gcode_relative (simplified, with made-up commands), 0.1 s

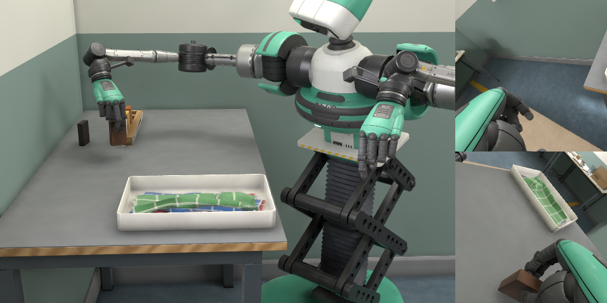R 492 -495 901, -1 -1 -100, 28 96 -1, 13, tips 15 31 124, 24 58 125, 7 59 125, -10 40 58, -21 40 53. L 443 290 955, 1 -1 -100, -98 -19 0, 30, tips 15 -16 124, 15 -78 126, 6 -44 74, -10 -40 66, -21 -39 59. Base. Camera 1413 765 1352, -70 -63 -33, -67 75 0

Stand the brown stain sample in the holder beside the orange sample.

T1 G91 G1 X-7.1 Y-7.3 Z11.8 A0.0 B0.0 C-1.5 S0.5
T2 G91 G1 X0.0 Y0.0 Z0.0 A0.0 B0.0 C0.0 S30.1
